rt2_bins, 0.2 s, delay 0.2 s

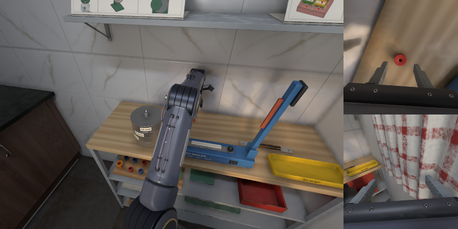R 234 -432 1105, 96 9 -28, 9 -100 -1, 110. L 539 523 913, 0 0 -100, -44 -90 0, 58. Base. Head 52 40. Camera 25 68 1467, 47 60 -64, 79 -62 0

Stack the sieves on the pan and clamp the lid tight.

0 128 128 128 128 128 128 0 128 128 128 128 129 128 121 128 128 128 128 128
